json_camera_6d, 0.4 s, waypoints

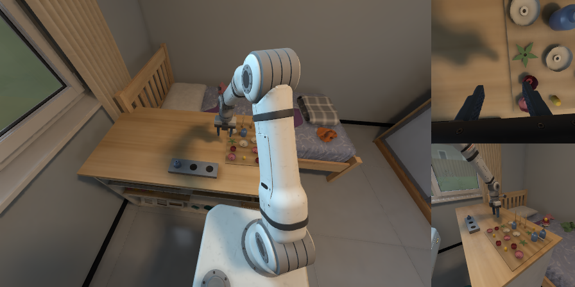R 51 -55 853, 0 61 79, 99 9 -7, 57. Base. Camera 757, 0 -61 -79
{"arm": {"position": [0.051, -0.055, 0.853], "rotation": [0.115, -0.787, 0.607, 0.993, 0.091, -0.070], "gripper": 0.057}, "base": [0.000, 0.000, 0.000]}

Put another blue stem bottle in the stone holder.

{"arm": {"position": [0.186, -0.105, 0.920], "rotation": [0.115, -0.789, 0.603, 0.993, 0.089, -0.073], "gripper": 0.057}, "base": [0.000, 0.000, 0.000]}
